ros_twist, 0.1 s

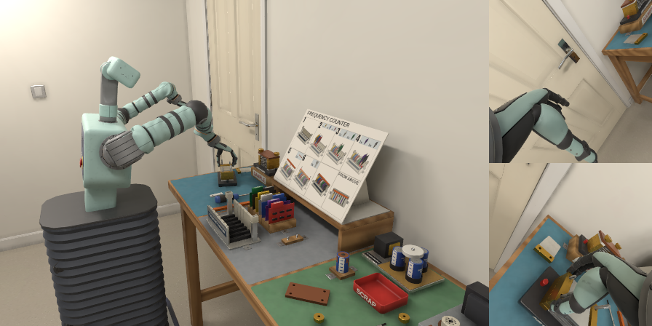R 554 81 67, -1 -3 -100, 95 -32 0, 51, tips 13 6 105, 18 69 105, 3 70 105. L 504 526 193, 0 0 -100, -99 16 0, 59, tips 13 9 104, 13 -87 104, 5 -36 62. Base. Camera -32 -1484 658, 38 87 -33, 91 -41 -2

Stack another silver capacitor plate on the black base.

right_twist: {linear: {x: 0.000, y: 0.000, z: 0.000}, angular: {x: 0.00, y: 0.00, z: 0.00}}
right_gripper: {position: 0.038}
right_thumb: {thumb_x: 0.000, thumb_y: -0.080, thumb_z: 0.000}
right_index: {index_x: 0.009, index_y: 0.050, index_z: 0.000}
right_middle: {middle_x: 0.001, middle_y: 0.040, middle_z: 0.000}
left_twist: {linear: {x: -0.010, y: -0.137, z: -0.021}, angular: {x: 0.00, y: 0.00, z: -0.35}}
left_gripper: {position: 0.041}
left_thumb: {thumb_x: 0.001, thumb_y: -0.050, thumb_z: -0.037}
left_index: {index_x: 0.000, index_y: 0.054, index_z: -0.066}
left_middle: {middle_x: 0.000, middle_y: 0.000, middle_z: 0.000}
cmd_vel: {linear: {x: 0.000, y: 0.000}, angular: {z: 0.00}}
